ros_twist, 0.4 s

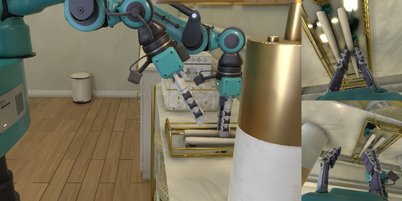R 625 -202 1006, 53 1 -85, -2 100 0, 70. L 735 -60 895, 0 0 -100, -2 100 0, 17. Camera 507 -801 1230, 2 95 -32, 100 -2 1

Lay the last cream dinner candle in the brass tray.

right_twist: {linear: {x: 0.000, y: 0.000, z: 0.000}, angular: {x: 0.00, y: 0.00, z: 0.00}}
right_gripper: {position: 0.070}
left_twist: {linear: {x: 0.000, y: 0.001, z: -0.002}, angular: {x: 0.00, y: 0.00, z: 0.00}}
left_gripper: {position: 0.032}
